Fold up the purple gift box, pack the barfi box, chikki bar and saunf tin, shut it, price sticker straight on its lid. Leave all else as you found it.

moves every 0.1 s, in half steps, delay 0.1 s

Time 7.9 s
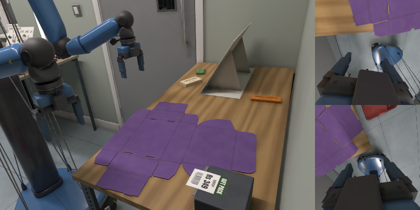C528 R425590390500600500430500429094e350538418 L465590499500600500430500429094e390555510

hold
B501501502
B505503506
B511505511
B517507517
B521510523
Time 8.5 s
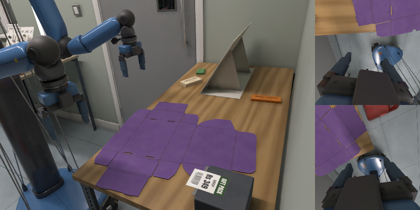C528 R430590392500600500432500427094e354538417 L467590501500600500432500427094e391555511

B525513527
B528514530
B531515533
B532517536
B533518537
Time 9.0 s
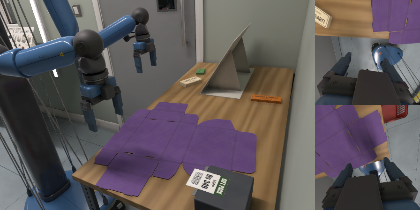C528 R457590400500600500441500420094e377538416 L482590513500600500441500420094e404555513

B533517537
B533516537
B532516535
B530515533
B527513529
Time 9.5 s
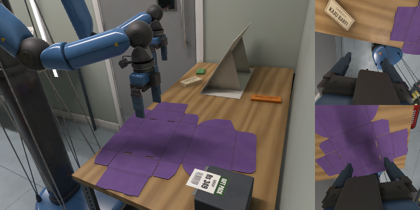C528 R489590414500600500453500412094e406538419 L497590529500600500452500412094e420555519

B523511525
B518510520
B513507516
B509504510
hold
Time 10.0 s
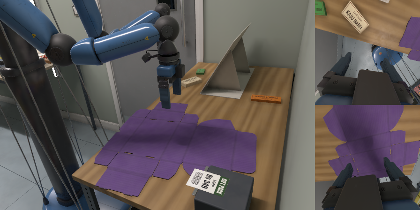C528 R506590425500600500460500408094e425538423 L505590540500600500460500408094e429555524

hold
hold
hold
hold
hold
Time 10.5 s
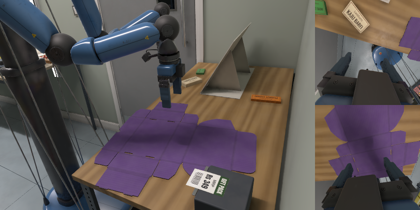C528 R506590425500600500460500408094e426538423 L504590540500600500460500408094e430555524

R493506502501510498460 L501508473496492501460
R481514503499520496460 L499516440493482504460
R470520502500530494460 L497524410490472508460
R464524505500538492463 L496528391487466509500
R461528506500542492500 L495530385485462510460
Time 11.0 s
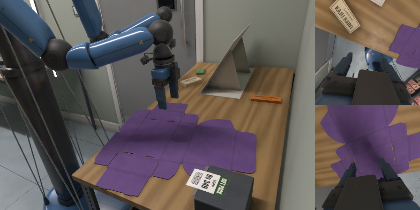C528 R501594426504600499444502417066e421542424 L504594525496600494476493403080e429555523

R459532506500544492500 L498530384484460514467
R459532506500546492500 L500530384484458514500
R457534507502546492500 L498530384486458515500
R457534507503544490500 L496528383487456517500
R455534505503544490500 L496528383487456519500
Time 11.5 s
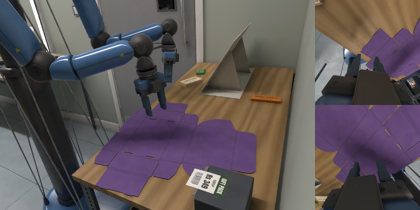C528 R490603428511599497415508448050e405550424 L503603493488597478516480403040e431555519

R453532504505546491500 L496526383489456520500
R453530506504546493500 L494526383491454518500
R454528508504544493500 L494526383491452518500
R458526510505544491500 L492528384492454521500
R460524510506544491500 L489526385494454521500
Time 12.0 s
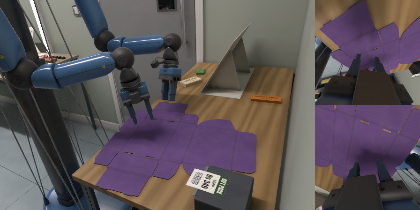C528 R477611429517598494402517489050e389554424 L501611461483592464559480422040e437553513

R464524511506544493500 L487526385496454522500
R471528509506542493500 L485526386496454522500
R478534506506538493500 L485524393498454522500
R486532505503530495500 L487520410499462518500
R495526503503522497500 L491514431500472515500
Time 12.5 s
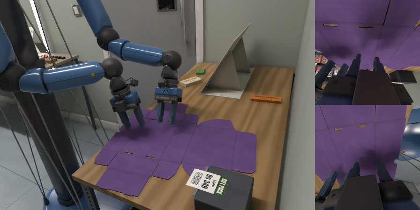C528 R469619432521597491407523529050e378556423 L497618430481587455589496454040e444549503

R499514502 L495508464500484508500
R500504500501502498500
L500498500
R499498502500500500500
hold
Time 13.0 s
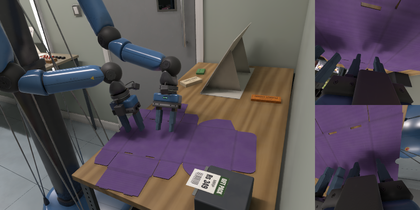C528 R469622432523597491410524536050e377556423 L496620423481587454593500463040e446547498

R500500500
R500508500
R500522500
R499524502
R498518501
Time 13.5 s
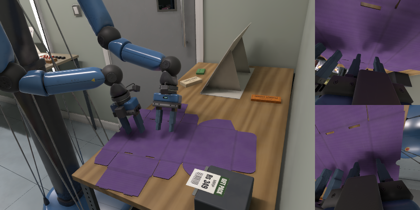C528 R469625432522597491410524536050e378556423 L496620423481587453593500463040e446547498

R495510503 L495500503
R486506507 L488502507
R474506514 L480504511
R462506519 L478504513
R457508520 L480504511
